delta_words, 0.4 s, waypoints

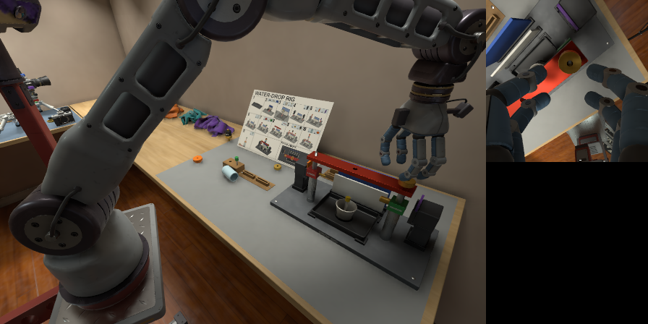R 341 283 416, 1 100 0, 6 0 -100, 44, tips 18 -30 147, 18 30 147, -18 30 146, -18 -29 146. Base. Camera 1291, -3 52 86, 100 6 0

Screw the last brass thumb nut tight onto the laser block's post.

R away 1 tipaway 0 open 1t500500500i500500500m500500500r500500500 B548518572
